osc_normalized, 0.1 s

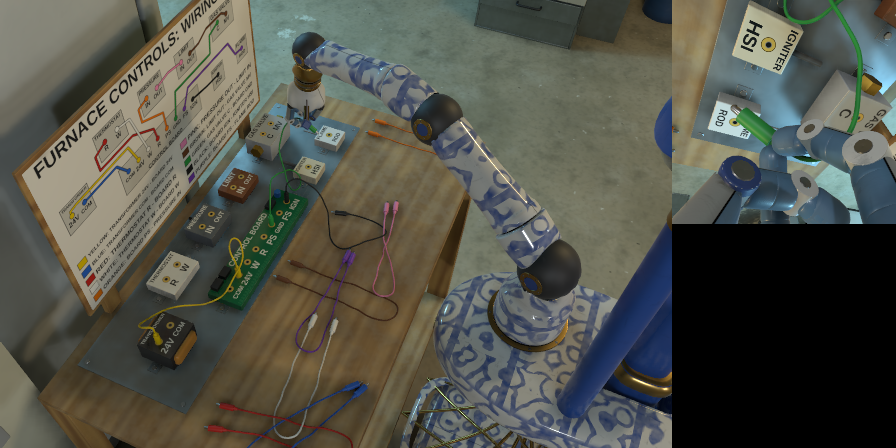R 688 -256 1008, 17 -17 -97, 98 -5 18, 13, tips 0 28 102, 6 -3 139, -8 -4 140. Base. Camera 127 798 2071, 26 -58 -77, -91 -42 1

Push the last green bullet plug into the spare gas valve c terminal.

[0.148, -0.009, -0.017, 0.022, -0.166, -0.072, 0.73, 0.000, 0.000, 0.000, 0.000, 0.000, 0.000, 0.000, 0.000, 0.000, 0.000, 0.000, 0.000]
